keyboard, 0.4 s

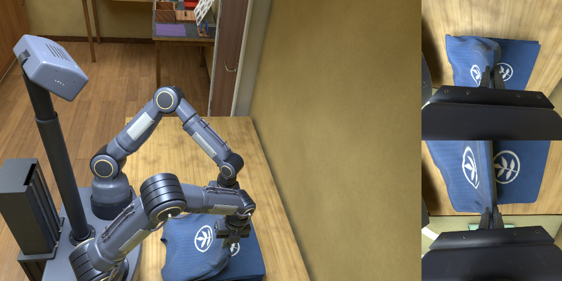R 142 997 609, -9 100 -2, 99 9 14, 7. L 118 998 775, -10 99 -1, 99 10 14, 7. Base. Camera 1206, 6 65 76, 100 -9 0

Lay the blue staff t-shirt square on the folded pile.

R> d34 f33 w6 j2 x3 L> d34 f33 w5 k1 j2 x3
